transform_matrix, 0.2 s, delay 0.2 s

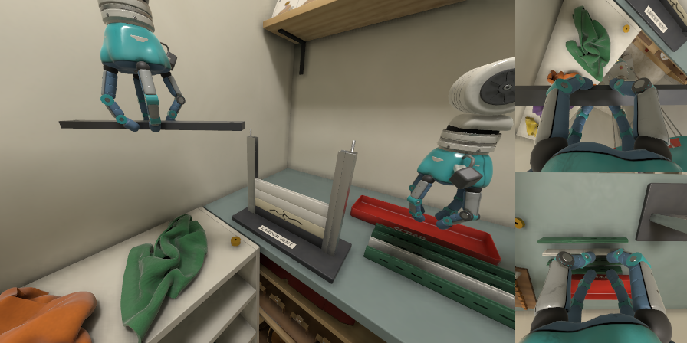R 366 -391 173, 3 0 -100, 99 -15 3, 27, tips 0 -20 123, 20 0 123, 0 20 124, -20 0 123. L 495 94 337, 0 -1 -100, 44 -90 1, 36, tips 0 25 122, 25 0 122, 0 -25 122, -24 0 122. Base. Head -12 21. Camera 167 -19 365, 91 -19 -36, -20 -98 0
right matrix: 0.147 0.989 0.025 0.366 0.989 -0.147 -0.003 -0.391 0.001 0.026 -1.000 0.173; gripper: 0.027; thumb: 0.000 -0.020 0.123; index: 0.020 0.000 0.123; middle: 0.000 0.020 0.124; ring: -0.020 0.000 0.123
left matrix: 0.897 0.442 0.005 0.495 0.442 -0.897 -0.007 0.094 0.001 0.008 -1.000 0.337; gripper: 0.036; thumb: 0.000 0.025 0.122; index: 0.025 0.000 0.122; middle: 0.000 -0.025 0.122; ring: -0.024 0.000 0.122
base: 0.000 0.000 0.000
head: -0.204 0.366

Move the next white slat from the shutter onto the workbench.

right matrix: 0.148 0.989 0.015 0.391 0.989 -0.148 -0.001 -0.354 0.001 0.015 -1.000 0.261
left matrix: 0.897 0.442 0.005 0.495 0.442 -0.897 -0.007 0.094 0.002 0.008 -1.000 0.338; gripper: 0.022; thumb: 0.000 0.004 0.112; index: -0.002 0.006 0.108; middle: -0.003 0.001 0.109; ring: 0.006 0.006 0.105
